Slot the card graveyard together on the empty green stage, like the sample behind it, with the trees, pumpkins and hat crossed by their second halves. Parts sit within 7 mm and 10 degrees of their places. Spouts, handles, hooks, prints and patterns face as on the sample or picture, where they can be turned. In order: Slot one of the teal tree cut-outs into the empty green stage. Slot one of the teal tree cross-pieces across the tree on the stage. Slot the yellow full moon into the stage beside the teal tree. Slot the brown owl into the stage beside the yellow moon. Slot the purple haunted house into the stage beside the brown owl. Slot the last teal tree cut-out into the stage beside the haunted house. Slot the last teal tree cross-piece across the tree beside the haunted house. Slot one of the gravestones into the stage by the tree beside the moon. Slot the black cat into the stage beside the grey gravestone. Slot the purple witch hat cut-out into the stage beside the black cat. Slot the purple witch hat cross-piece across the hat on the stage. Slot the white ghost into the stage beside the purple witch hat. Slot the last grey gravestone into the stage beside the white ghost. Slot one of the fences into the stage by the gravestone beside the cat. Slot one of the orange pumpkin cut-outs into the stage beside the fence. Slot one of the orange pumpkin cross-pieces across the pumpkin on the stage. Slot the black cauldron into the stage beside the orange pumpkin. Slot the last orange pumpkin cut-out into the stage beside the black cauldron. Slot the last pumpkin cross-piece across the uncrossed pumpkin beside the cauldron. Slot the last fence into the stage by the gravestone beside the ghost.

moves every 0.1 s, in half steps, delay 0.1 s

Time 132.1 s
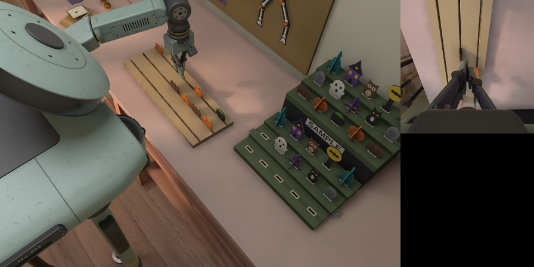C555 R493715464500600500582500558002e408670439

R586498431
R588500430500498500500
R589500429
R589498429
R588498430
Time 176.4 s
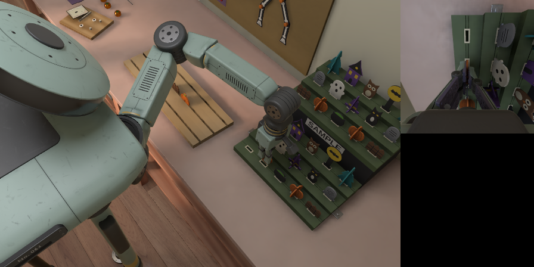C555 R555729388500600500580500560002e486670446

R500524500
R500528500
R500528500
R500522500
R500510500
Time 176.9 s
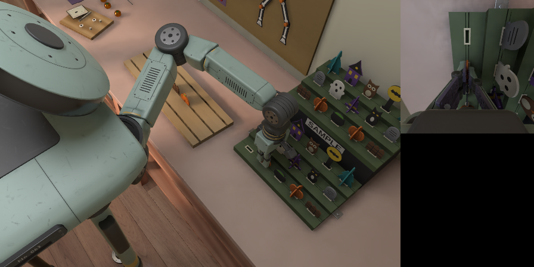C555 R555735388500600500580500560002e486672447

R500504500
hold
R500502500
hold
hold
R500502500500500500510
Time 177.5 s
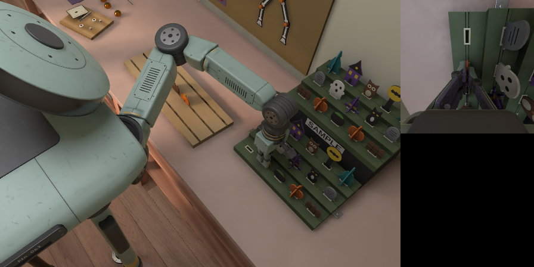C555 R555735388500600500580500560002e486672447

R500500500500500500514
hold
hold
hold
R500494500
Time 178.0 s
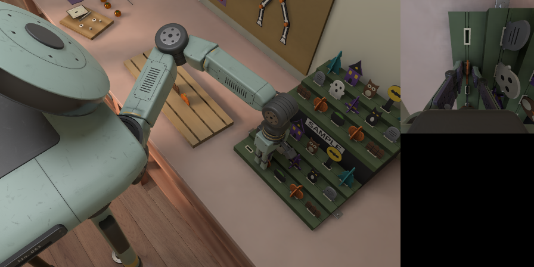C555 R555735388500600500580500560020e486672447

R500474500
R496452504
R477442523
R456446544
R440462562
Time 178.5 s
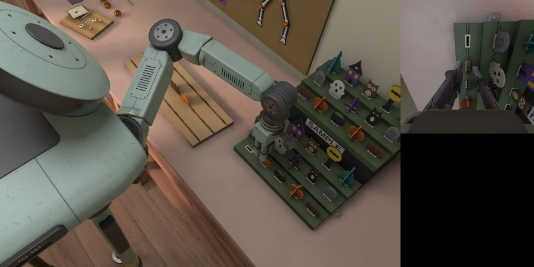C555 R552725392500600500580500560020e482668447

R431478572
R426490576499502501500
R425496575
R425498575501502501500
R428498575
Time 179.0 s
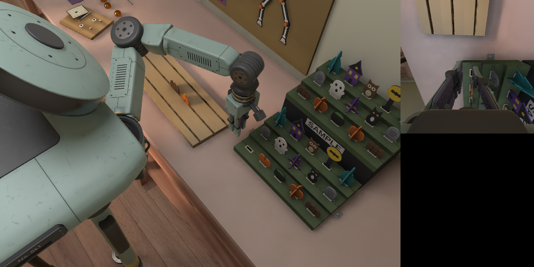C555 R532720411501600499580500559020e455671452

R426498576
R426498576e395494478
R425498578e397492471
R425498575501502501500e411508472
R425502575e414504467
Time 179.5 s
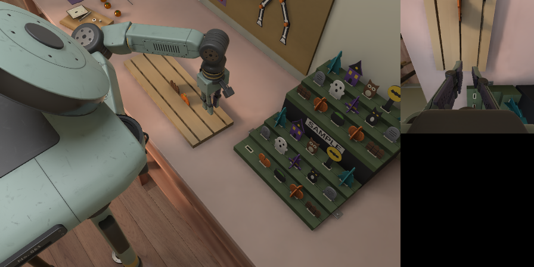C555 R512719432501600500581500559020e427673449

R428504575e419490460
R429510574e430502463
R435518566500502500500e445520471
R455528548
R476532524501502501500
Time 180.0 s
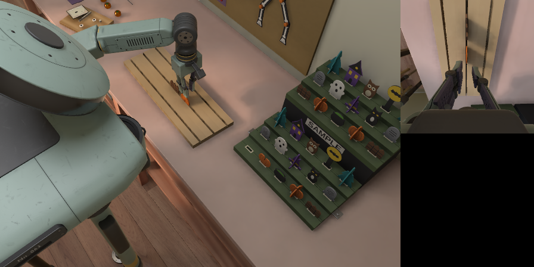C555 R493722451501600500582500558020e406676440

R493520507
R499506501
hold
hold
R503512500
R503524500500500500494
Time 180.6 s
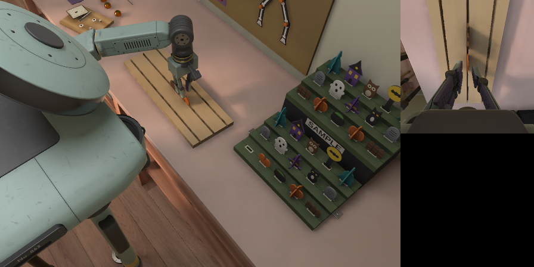C555 R491726453500600500582500557020e403679439

R501526499
R500522500500500500481
hold
hold
hold
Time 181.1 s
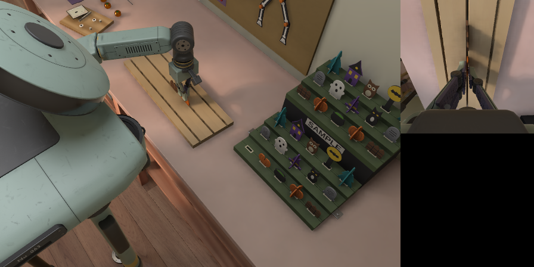C555 R492732453500600500582500557003e403681439

R500498500
hold
R500498500
R500488500
R500476500
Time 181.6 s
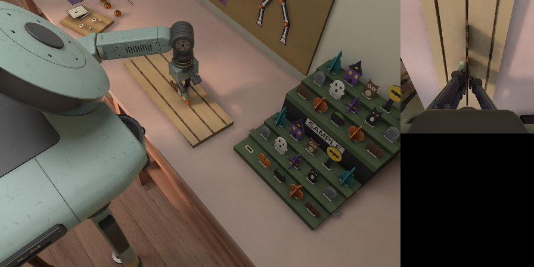C555 R492731453500600500582500557002e403681439

R500458500
R504444496500504500500
R520442480500516500500e521462503
R538454461499530501500e531446505
R550468451499536501500e542452511
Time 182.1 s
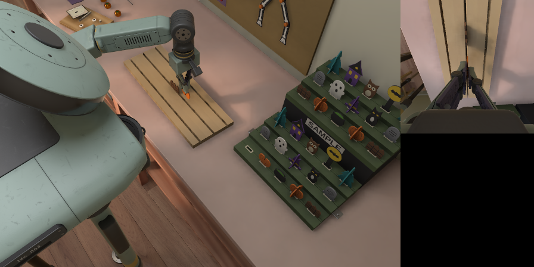C555 R493719451500600500585500553002e405675439

R557478444500536500500
R557488441499536499500
R557492441499536499500
R557494441500538500500
R557494441500538500500
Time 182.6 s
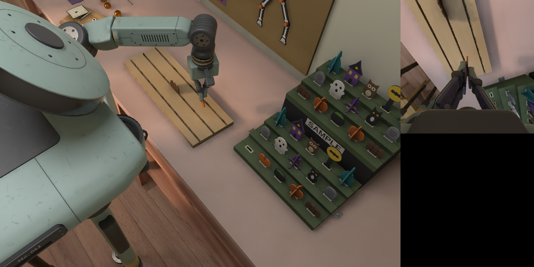C555 R508714436500600500598500521002e419667444

R556494442499536499500
R557494441499536499500
R559496443500536500500
R560496441500536500500
R559496440499536499500
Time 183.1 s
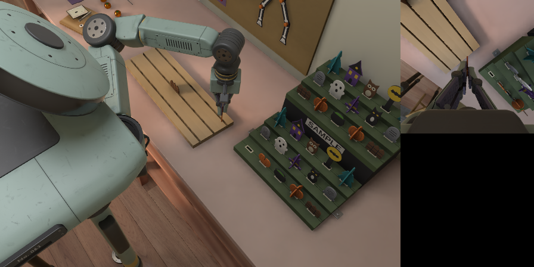C555 R524712420500600500599501487002e440665449

R556494442499536499500e578490500
R557494441499538499500
R559496443500536500500
R559498443500536500500
R556502442499536499500
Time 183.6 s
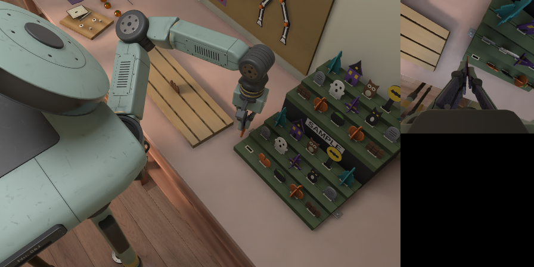C555 R541711402499600500587501451002e468663449

R557508441499536499500
R554514447499536499500
R538524461500536497500
R521530476500534497500
R509520492500520500500
